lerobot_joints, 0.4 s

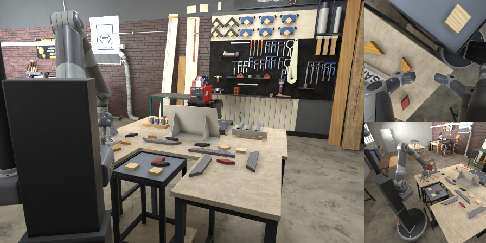R joints -19 24 -22 119 2 46 154, 520 -2 115, 0 0 -100, -100 -3 0, 40, tips 0 -33 158, 30 125 157, 0 30 160, -30 125 157. Torso joints 800. Base. Camera -759 -246 543, 96 -14 -24, -14 -99 1
{"j1.pos": -18.9, "j2.pos": 24.4, "j3.pos": -22.2, "j4.pos": 119.1, "j5.pos": 2.4, "j6.pos": 45.6, "j7.pos": 153.6, "grip.pos": 26, "thumb_x.pos": 0.0, "thumb_y.pos": -33.2, "thumb_z.pos": 157.7, "index_x.pos": 30.3, "index_y.pos": 124.9, "index_z.pos": 156.6, "middle_x.pos": 0.0, "middle_y.pos": 30.3, "middle_z.pos": 160.3, "ring_x.pos": -30.3, "ring_y.pos": 124.5, "ring_z.pos": 157.1, "t1.pos": 799.8, "forward.pos": 0.0, "left.pos": 0.0, "turn_left.pos": 0.0}

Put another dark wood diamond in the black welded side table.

{"j1.pos": -18.9, "j2.pos": 24.3, "j3.pos": -22.2, "j4.pos": 119.1, "j5.pos": 2.4, "j6.pos": 45.5, "j7.pos": 153.6, "grip.pos": 26, "thumb_x.pos": 0.0, "thumb_y.pos": -32.9, "thumb_z.pos": 157.8, "index_x.pos": 30.3, "index_y.pos": 125.8, "index_z.pos": 156.4, "middle_x.pos": 0.0, "middle_y.pos": 30.4, "middle_z.pos": 160.2, "ring_x.pos": -30.3, "ring_y.pos": 124.5, "ring_z.pos": 157.1, "t1.pos": 799.8, "forward.pos": 29.3, "left.pos": -3.4, "turn_left.pos": -13.8}
